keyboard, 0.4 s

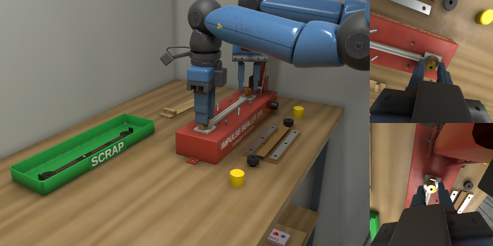R 175 328 1025, 0 100 0, 99 0 -10, 29. L 42 332 813, 0 100 0, -41 0 -91, 30. Camera 428, 0 40 92, 100 1 0

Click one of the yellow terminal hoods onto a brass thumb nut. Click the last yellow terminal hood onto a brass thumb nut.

R> d14 r52 w2 e3 j2 z13 L> d4 r19 s8 q6 z12
